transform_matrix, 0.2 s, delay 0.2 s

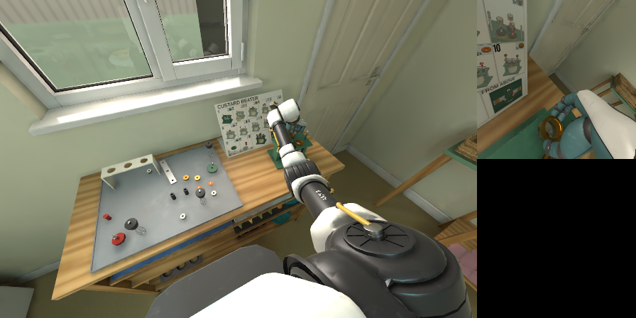R 550 -575 995, 0 -1 -100, 27 -96 1, 39, tips 15 19 124, 24 73 125, 6 73 125, -10 43 56, -22 41 51. Base. Head -25 48. Camera 65 -39 1542, 60 -28 -75, -42 -91 0
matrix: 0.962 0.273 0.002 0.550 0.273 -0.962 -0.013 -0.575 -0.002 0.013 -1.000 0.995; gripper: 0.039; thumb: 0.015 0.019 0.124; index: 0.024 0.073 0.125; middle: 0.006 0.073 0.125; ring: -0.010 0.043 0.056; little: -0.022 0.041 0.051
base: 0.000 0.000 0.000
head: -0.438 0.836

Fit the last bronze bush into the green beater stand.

matrix: 0.962 0.272 0.013 0.550 0.272 -0.962 -0.015 -0.576 0.008 0.018 -1.000 0.984; gripper: 0.024; thumb: 0.016 0.032 0.121; index: 0.023 0.065 0.124; middle: 0.006 0.067 0.124; little: -0.021 0.041 0.052
